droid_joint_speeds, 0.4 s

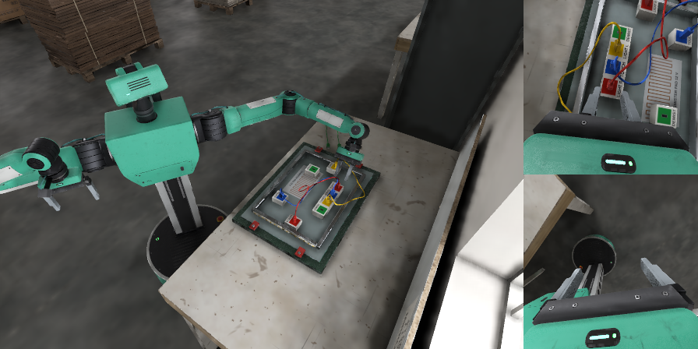R joints 123 65 -80 131 -51 109 -106, 334 -275 299, 0 0 -100, 0 -100 0, 110. L joints 107 103 -104 78 119 -85 -80, 400 723 81, 33 -46 -83, -81 -58 0, 38. Torso joints 587. Base. Camera 1141 92 1053, -66 23 -72, 36 93 -3

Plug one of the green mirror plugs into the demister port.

[0.00, 0.00, 0.00, 0.00, 0.00, 0.00, 0.00, 0.00, 0.06, 0.19, 0.27, 0.27, -0.46, -0.04, 0.74, 0.66, 0.001, 0.000, 0.000, 0.000]
